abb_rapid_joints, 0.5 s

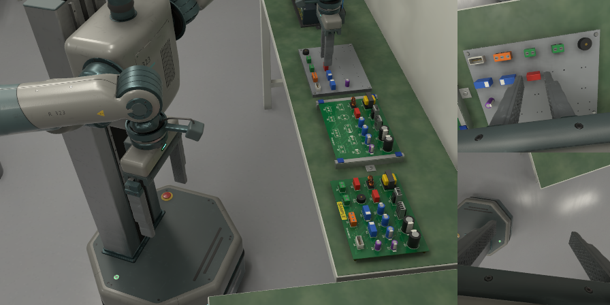R joints 7 123 10 116 128 -90 27, 386 -462 267, 0 0 -100, 0 -100 0, 128. L joints 117 69 -115 120 -82 85 76, 487 394 55, 0 0 -100, -45 89 0, 36. Torso joints 599. Base. Camera 805 -1031 1039, -32 65 -69, 93 37 -7
T_ROB_R: MoveAbsJ [7.0,123.3,10.5,116.4,127.6,-89.9,27.4], vmax, fine, tool0;
T_ROB_R: g_MoveTo 128.0;
T_ROB_L: MoveAbsJ [117.4,68.5,-115.4,120.4,-81.7,85.3,76.0], vmax, fine, tool0;
T_ROB_L: g_MoveTo 35.7;
Set_torso [599.1];
Set_base [0.0,0.0,0.0];

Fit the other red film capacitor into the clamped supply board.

T_ROB_L: MoveAbsJ [114.7,68.6,-116.1,120.8,-84.1,82.9,76.4], vmax, fine, tool0;
Set_base [-0.1,0.0,0.0];
